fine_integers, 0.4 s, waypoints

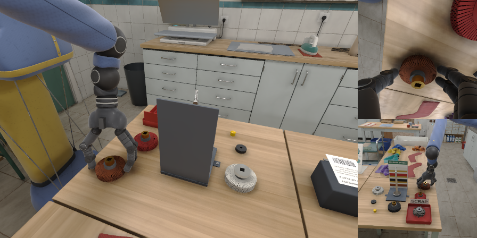R 657 -375 29, 7 -37 -93, 98 21 0, 91, tips 0 -57 177, 15 57 178, -15 57 178. Camera 951 -726 460, -18 82 -54, 98 22 1
65727,-37514,2876,17778,21974,-3498,9137,0,-5716,17652,1517,5670,17801,-1517,5673,17792

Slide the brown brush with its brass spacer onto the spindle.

65724,-37531,2866,17791,21979,-3522,6929,0,-5138,17655,1517,4872,17802,-1517,4966,17792
